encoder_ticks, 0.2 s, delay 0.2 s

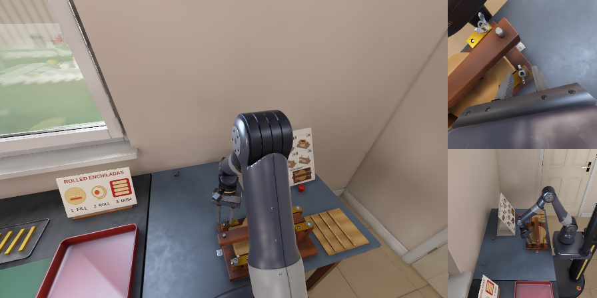R joints 1 41 96 11 66 17, 399 33 907, -38 18 -91, 42 91 0, 40. Torso joints 527. Base. Camera 25 132 1566, 76 -20 -61, -25 -97 0
2059,2513,3144,2170,2799,2247,40,527,0,0,2048

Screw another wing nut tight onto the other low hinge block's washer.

1985,2383,3319,2052,2499,2392,40,527,0,0,2048
